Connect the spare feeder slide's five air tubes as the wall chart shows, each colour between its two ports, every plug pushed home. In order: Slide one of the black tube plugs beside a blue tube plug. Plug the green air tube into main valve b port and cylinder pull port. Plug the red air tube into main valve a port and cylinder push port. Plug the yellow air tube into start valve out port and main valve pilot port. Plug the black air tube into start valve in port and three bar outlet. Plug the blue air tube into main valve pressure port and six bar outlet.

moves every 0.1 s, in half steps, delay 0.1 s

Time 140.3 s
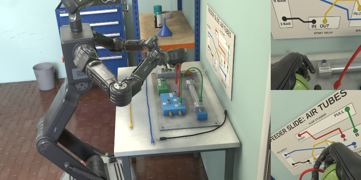C527 R544671680523531592597486481000t518536607i519552608m507545563r489543556l478542551e470672577 L542719724521579443403508475015t517475606i517431608m506457574r490459566l478461560e452697798

L496534460485476491500e484554453
L497530464488480492500e487544455
L499526468491484493500
L505520472
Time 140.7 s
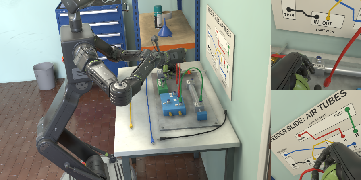C527 R544671680523531592597486481000t518536607i519552608m507545563r489543556l478542551e470672577 L542726715535571439409509459015t517475606i517431608m506457574r490459566l478461560e449709788

L508514474497496499500
L508510479
L506506484
L507500486
